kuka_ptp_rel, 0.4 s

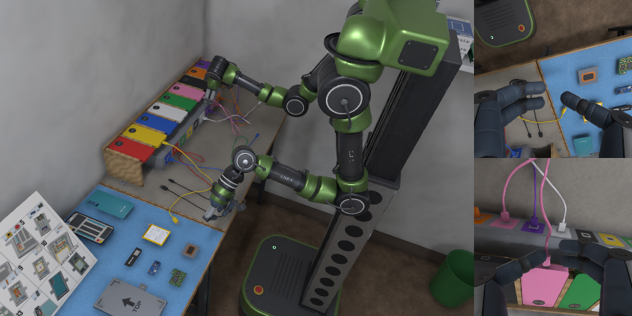R joints -4 17 89 -40 -86 -101, 632 -256 130, 21 1 -98, -25 97 -5, 16, tips 0 -17 129, 12 16 130, -12 16 131. L joints 12 -26 133 -33 -81 -123, 327 331 122, 8 1 -100, 34 94 4, 18, tips 0 18 129, 12 -17 131, -12 -17 131. Torso joints 749. Base. Camera 83 1015 1063, 21 -70 -68, -93 -36 9

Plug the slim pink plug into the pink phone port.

R: PTP_REL {A1 -0.16, A2 0.01, A3 0.06, A4 -0.05, A5 -0.15, A6 0.08}
R: GRIP(15.1)
L: GRIP(18.3)
